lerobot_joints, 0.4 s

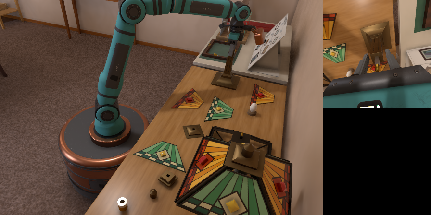R joints -55 13 86 0 80 36, 485 599 196, 0 0 -100, -32 95 0, 47. Base. Camera 1061 -620 809, -53 58 -62, 74 68 1
{"j1.pos": -54.8, "j2.pos": 13.4, "j3.pos": 85.9, "j4.pos": -0.2, "j5.pos": 80.3, "j6.pos": 36.1, "grip.pos": 43, "forward.pos": 0.0, "left.pos": 0.0, "turn_left.pos": 0.0}

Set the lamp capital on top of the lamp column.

{"j1.pos": -52.6, "j2.pos": 10.8, "j3.pos": 79.8, "j4.pos": -0.2, "j5.pos": 89.1, "j6.pos": 29.7, "grip.pos": 71, "forward.pos": 0.0, "left.pos": 0.1, "turn_left.pos": 0.0}
